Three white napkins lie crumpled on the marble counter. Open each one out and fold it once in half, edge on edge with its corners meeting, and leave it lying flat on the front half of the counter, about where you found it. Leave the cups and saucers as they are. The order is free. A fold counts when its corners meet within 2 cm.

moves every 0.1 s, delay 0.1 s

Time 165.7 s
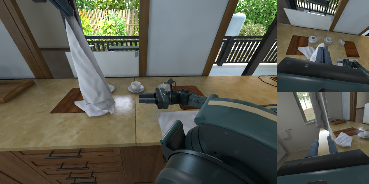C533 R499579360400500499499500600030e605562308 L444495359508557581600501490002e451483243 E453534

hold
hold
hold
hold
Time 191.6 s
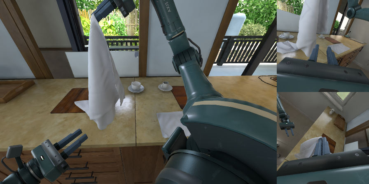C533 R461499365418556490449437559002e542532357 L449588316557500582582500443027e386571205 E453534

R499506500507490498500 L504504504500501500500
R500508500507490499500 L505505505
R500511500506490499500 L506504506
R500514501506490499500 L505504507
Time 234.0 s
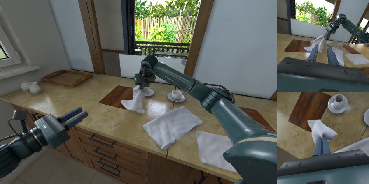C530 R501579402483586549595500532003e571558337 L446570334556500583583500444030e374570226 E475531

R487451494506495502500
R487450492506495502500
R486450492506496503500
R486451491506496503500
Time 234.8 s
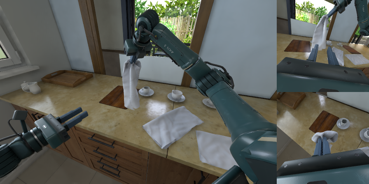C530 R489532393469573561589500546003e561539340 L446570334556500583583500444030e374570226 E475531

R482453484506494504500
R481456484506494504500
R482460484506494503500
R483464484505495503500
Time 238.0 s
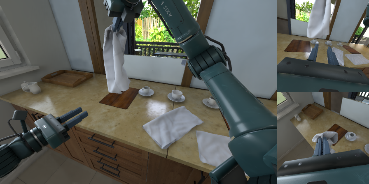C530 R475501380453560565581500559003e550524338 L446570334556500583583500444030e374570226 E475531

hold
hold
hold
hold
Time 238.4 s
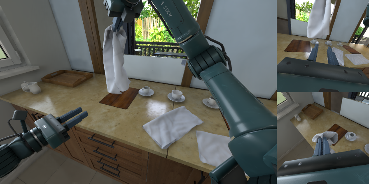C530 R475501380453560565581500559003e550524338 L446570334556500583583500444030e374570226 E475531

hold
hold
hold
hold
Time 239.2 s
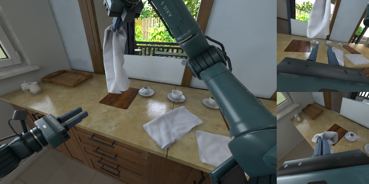C530 R475501380453560565581500559003e550524338 L446570334556500583583500444030e374570226 E475531

hold
R500501500500502501500 L501501501
R500502500499504503500 L502502502500499500500
R499503501498507504500 L504505503500497500500
R499504501497510505500 L505507504500496500500
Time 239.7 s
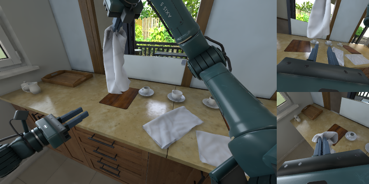C530 R475501380454560566583502556003e550524338 L446571335556500583583500444030e374571226 E475531

R499506500496513507500 L506508505500496500500
R500507501496515508500 L507509506501496500500
R500507501496516508500 L507510507501495500500
R499506500495516508500 L507511507501495500500
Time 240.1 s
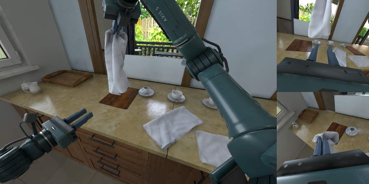C530 R475504381461560570591513540003e548525338 L449574337551499586586500449030e378578228 E475531

R499506500495515508500 L507510507500495499500
R499507500496515508500e497496499 L507510507500495499497
R500508500496516508500e500492498 L508510507501495500500
R500506500496516508500e499491497 L508510506501495500500
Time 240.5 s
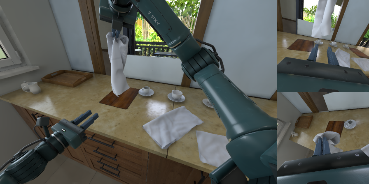C530 R474507381472561574595528513003e546524338 L453580341544498590590500456027e386590231 E475531

R499507500495515509500e498491497 L507510506500495500500
R499507499495515509500e498491497 L507510507500495500500
R500507499495515508500e497491497 L508510507501495500500
R500507499496515508500e496490497 L508510506501495499500
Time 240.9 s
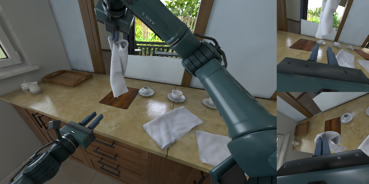C530 R474510381480563575591540491003e545520337 L456583343538498593593501462027e391596232 E475531

R499508500496515508500e497489496 L507510506500495499500
R499507500495515508500e495490496 L507510506500496500500
R499507499495515508500e494492496 L507510506501496500500
R499507499496516508500e494492496 L507510507501495500500
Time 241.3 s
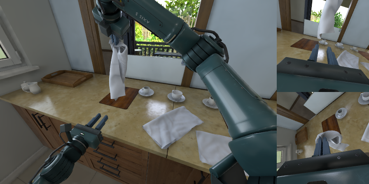C530 R474514380491567574579550465003e543515335 L460589346530497595595501470027e402606233 E475531

R500508499496516508500e494491496 L508510506500495500500
R500508499495515508500e495491495 L507510506500495499500
R499508498495515509500e494492495 L507511506500495499500e528516498
R499507498496515509500e493492496 L508511507500495500500
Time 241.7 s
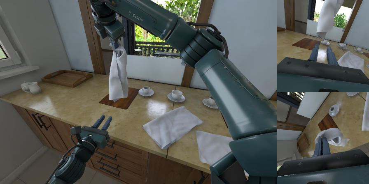C530 R474517380499571570562555444003e540512333 L463593349523496597597500477027e413612233 E475531

R499507499496515508500e493492495 L508510506501495500500
R499508499495515508500e493492495 L507510506501495500500
R499507498496514507500e494492495 L506509505500496500500
R499506498497512506500e495492495 L506508504500497500500
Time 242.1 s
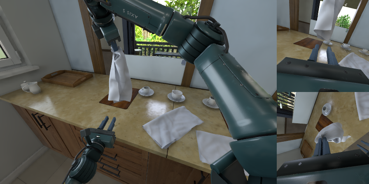C530 R473520380505576565543557430003e538509331 L466597352517495598599500483027e422616232 E475531

R499504499498508504500 L504506503500497500500
R500502500498505503500 L502503503
R500501500
hold
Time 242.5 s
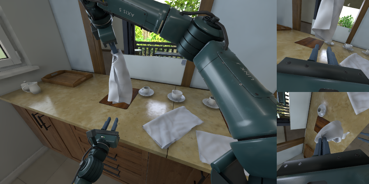C530 R473522379508579561529557423003e536507330 L468599353513495599599500487027e429618232 E475531

hold
hold
hold
hold
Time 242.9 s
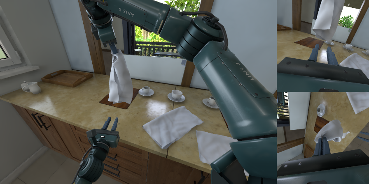C530 R473522379508579561528557423003e536507330 L468599353513495599599500487027e429618232 E475531

hold
hold
hold
hold
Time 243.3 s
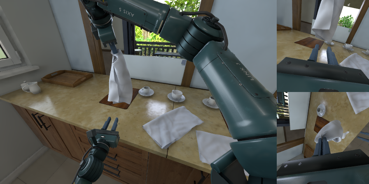C530 R473522379508579561528557423003e536507330 L468599353513495599599500487027e429618232 E475531

hold
hold
L498500504500503500497
L493500509500506500500
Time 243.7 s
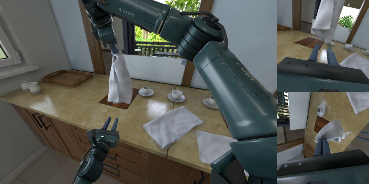C530 R473522379508579561528557423003e536507330 L468599353514495599599500486027e428618232 E475531

L487500515500511500497
L483499520500516500500
L481499524499518500500
L481499526499519500500
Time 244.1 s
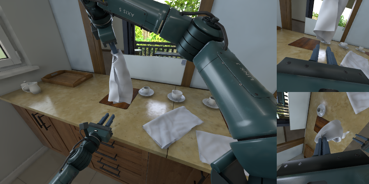C530 R473522379508579561528557423003e536507330 L461599362535495594594500465023e409607243 E475531

L487498529499518500500
L496497532499516501500
L506497531499513501500
L512497527500509500500
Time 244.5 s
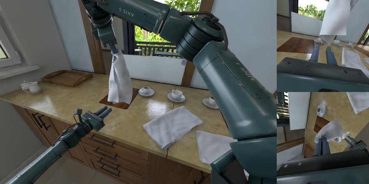C530 R473522379508579561528557423003e536507330 L458598376556497583583500444023e404592259 E475531

L513498520500504500500
L511499515
L507499510
L504499506
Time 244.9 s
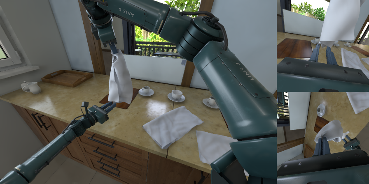C530 R473522379508579561528557423003e536507330 L462597383559496580580500441023e410589266 E475531

hold
hold
L500501500
hold
L500500500500500500488
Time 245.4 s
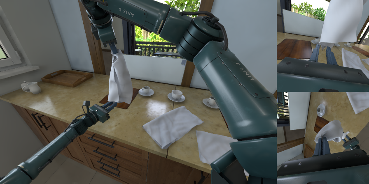C530 R473522379508579561528557423003e536507330 L463597384559497581581500441023e411589267 E475531

hold
hold
hold
L500500500500500500494
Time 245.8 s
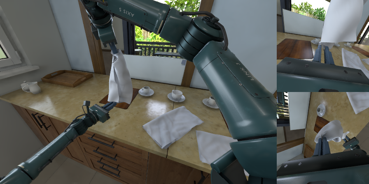C530 R473522379508579561528557423003e536507330 L463597384559497581581500441011e411589267 E475531

L500500500500500500489
hold
hold
hold
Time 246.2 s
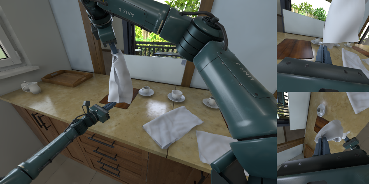C530 R473522379508579561528557423003e536507330 L463597384559497581581500441002e411589267 E475531

hold
hold
hold
hold
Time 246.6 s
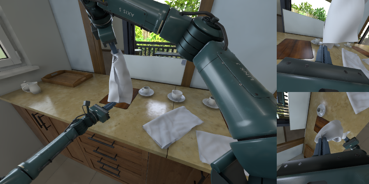C530 R473522379508579561528557423003e536507330 L463597384559497581581500441002e411589267 E475531

hold
hold
hold
R502500501500499499500 L499496499500500501500
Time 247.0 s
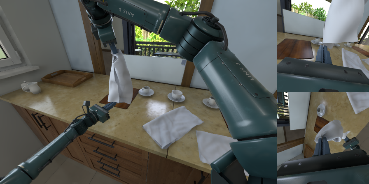C530 R473522379508579561528557423003e536507330 L463597384559497581581500441002e411589267 E475531

R505501502501497498500 L498491498500500503500
R509502504502493497500 L496485496500500505500
R513503506502491496500 L495480494499501507500
R517504507502488495500 L493473492499501509500
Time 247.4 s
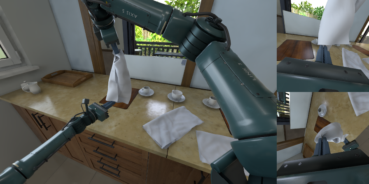C530 R476523380506577563536557426003e542508331 L461592382559500581581505441002e404582267 E475531

R520505508502485494500 L491468491499501511500
R522505509502484493500 L491466490499501512500
R523505510503484492500 L490464490499501513500
R522505509503484492500 L490464490499501513500
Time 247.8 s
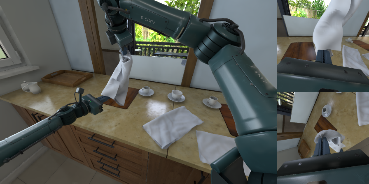C530 R485525384499575567557555439003e555511333 L457578378559511580578517440002e391560267 E475531

R522505509503484493500 L490464490499501512500
R521505509504483493500 L491464491499501512500
R520506508504483493500 L493464492500501513500
R517507506505484493500 L496464493500502513500
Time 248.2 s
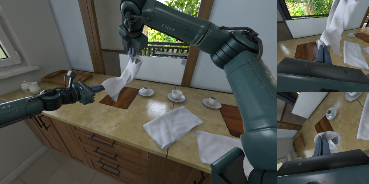C530 R494527388490571570576551459003e569516333 L453562374557523579573531439002e388533264 E475531

R514508505506484494500 L500464495500503512500
R512510504507484494500 L504464497501504512500e516453495
R510510503507484495500 L507464499501505512500e519459497
R508511502508484495500 L509464500501506511500e520465498
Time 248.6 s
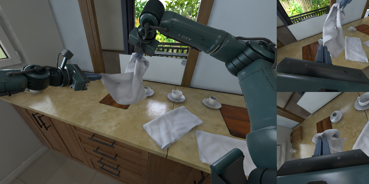C530 R500531390479565573588545484003e580522331 L453546372555532577563544436002e395512262 E475531

R507511502508484495500 L510465500502506511500
R507511502508484496500 L510465500502506511500
R507511501508484496510 L510465500501505511500
R507511501509484495504 L510465500501505511500
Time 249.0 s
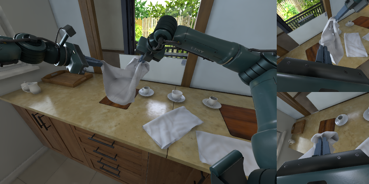C530 R503536391467559574591540508003e588527328 L456532372556539573551554432002e401503261 E475531

R508511500509484495508 L509466500502506511500
R509510500509485496500 L508468501502506510500
R510510499509485497522 L508471501502505509500
R513509498509484497500 L509474501502504508500
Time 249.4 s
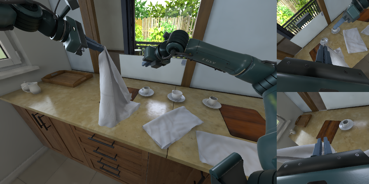C530 R507540391454551572589530535013e598534323 L460517373554547569535562430002e410496262 E475531

R515509496509484497508 L508478501502504507500
R516509494510485499500 L507483502502504506500
R517511491510486500500 L506487502502503505500
R517516487510486501500 L506489502502502504500
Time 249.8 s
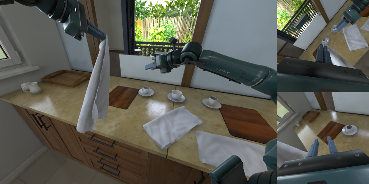C530 R514545389438542566577519561030e610541311 L464506373553552567523567430002e419494265 E475531

R515520482510487502500 L506491501501502503500
R512523478510488504500 L504493501
R509525476509489505500 L503496501501501501500
R507524477508491505500 L502497501
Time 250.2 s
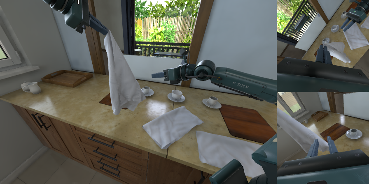C530 R520553382426531560565513575030e617544301 L467503374553553566519569430002e421493266 E475531

R506520479507492504500e509510480 L502497501e501501501
R506518482505493504500 L502498501e506498500
R505517483505494504500 L503498501e507498500
R506521480506493504500 L503497501
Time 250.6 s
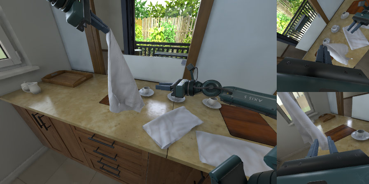C530 R524563372417519553555509583030e622551289 L468501374553553566518570430002e424493267 E475531

R507524476507492505500e502532477 L502497501
R507526474508491506500e500536474 L502498501
R507525475508492505500e497537474 L503498501
R506522479507493505500e495532478 L503498500
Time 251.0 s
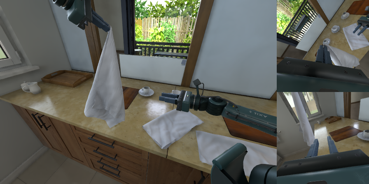C530 R527574362411507544545504589030e623566278 L469500375553553567518570431002e425493268 E475531

R504517484504494503500e498515486 L502498500
R503510489503496502500e501499495
R502506495e502494500
hold
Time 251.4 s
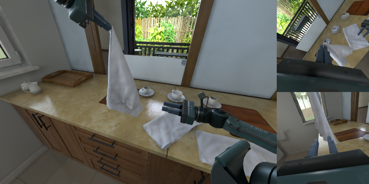C530 R528580356408500538538500592030e622570274 L469499375553553567518570430002e426493268 E475531

hold
hold
hold
hold
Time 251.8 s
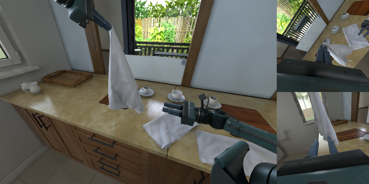C530 R529581356407500538538500593030e622569275 L469499375553553567518570430002e426493268 E475531

hold
hold
hold
hold
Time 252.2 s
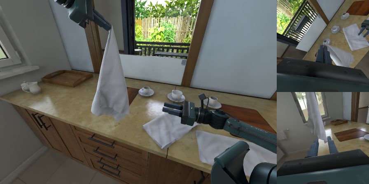C530 R529581356407500538538500593030e622569275 L469499375553553567518570430002e426493268 E475531

hold
hold
hold
hold
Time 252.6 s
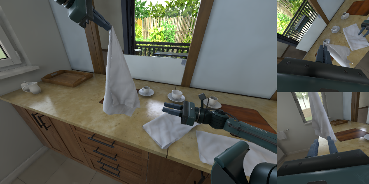C530 R529581356407500538538500593030e622569275 L469499375553553567518570431002e426493268 E475531

hold
hold
hold
hold
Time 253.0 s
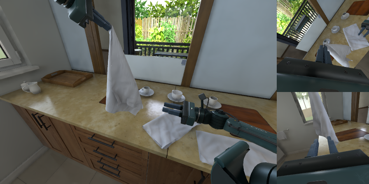C530 R529581356407500538538500593030e622569275 L469499375553553567518570431002e426493268 E475531

hold
hold
hold
hold
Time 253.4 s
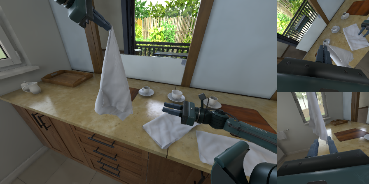C530 R529581356407500538538500593030e622569275 L469499375553553567518570431002e426493268 E475531

hold
hold
hold
hold
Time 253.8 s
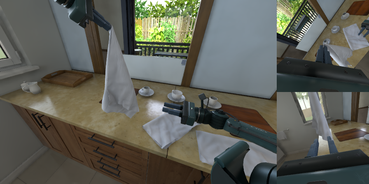C530 R529581356407500538538500593030e622569275 L469499375553553567518570431002e426493268 E475531

hold
hold
hold
hold
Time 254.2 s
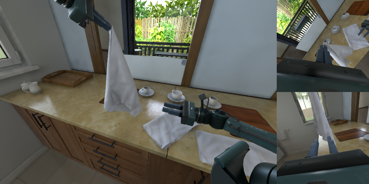C530 R529581356407500538538500593030e622569275 L469499375553553567518570431002e426493268 E475531

hold
hold
hold
hold
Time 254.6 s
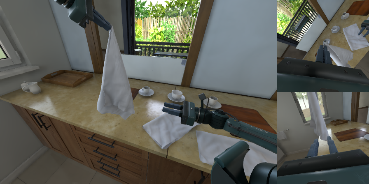C530 R529581356407500538538500593030e622569275 L469499375553553567518570431002e426493268 E475531

hold
hold
hold
hold
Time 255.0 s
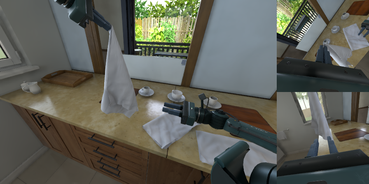C530 R529581356407500538538500593030e622569275 L469499375553553567518570431002e426493268 E475531

hold
hold
hold
hold
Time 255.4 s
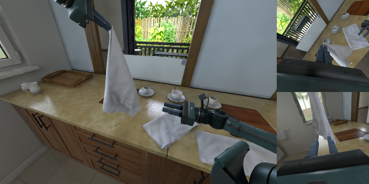C530 R529581356407500538538500593030e622569275 L469499375553553567518570431002e426493268 E475531

hold
hold
hold
hold
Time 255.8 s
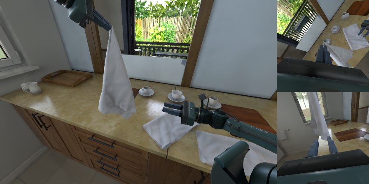C530 R529581356407500538538500593030e622569275 L469499375553553567518570431002e426493268 E475531

hold
hold
hold
hold
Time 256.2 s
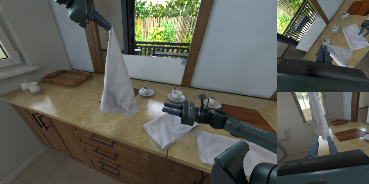C530 R529581356407500538538500593030e622569275 L469499375553553567518570431002e426493268 E475531

hold
hold
hold
hold
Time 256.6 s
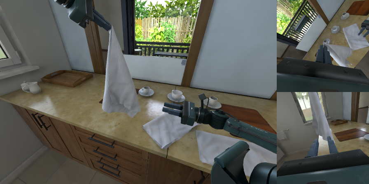C530 R529581356407500538538500593030e622569275 L469499375553553567518570431002e426493268 E475531

hold
hold
hold
hold
